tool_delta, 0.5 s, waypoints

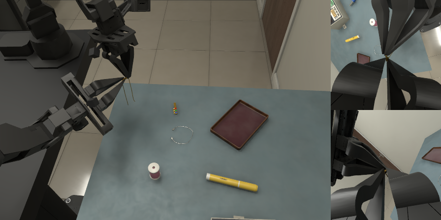R -132 423 440, 74 -5 67, 58 54 -61, 4. L -115 414 462, 25 95 -18, -63 30 71, 4. Camera 633, -5 77 64, 100 7 0

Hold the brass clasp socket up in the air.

R498500500500499499496 L500500500500500499496
